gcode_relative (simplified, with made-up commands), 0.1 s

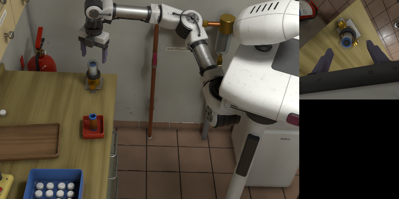R 800 -67 151, 5 -1 -100, -100 -3 -5, 80. Base. Camera 95 1059 1142, 28 -68 -68, -91 -41 4

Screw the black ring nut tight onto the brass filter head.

G91 G1 X-9.2 Y0.9 Z4.2 A-0.7 B-2.9 C2.2 S80.0
